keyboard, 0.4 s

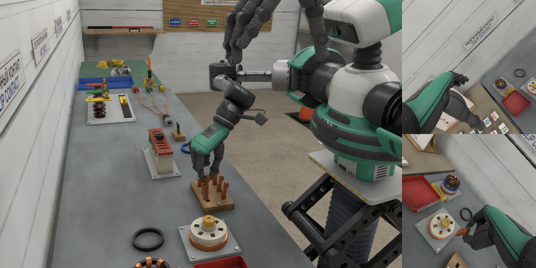R 26 433 752, 0 100 1, -82 0 -57, 2, tips 15 34 124, 16 59 125, 7 44 66, -9 41 58, -21 40 52. L 99 66 430, 0 100 1, 99 0 12, 96, tips 15 12 123, 21 -106 124, 4 -106 125, -13 -107 122, -28 -104 102. Base. Camera 591, 1 39 92, 100 -2 0

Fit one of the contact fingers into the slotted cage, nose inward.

R> a9 f21 s65 q12 x2 middle 0 0 -2 ring -1 1 -1
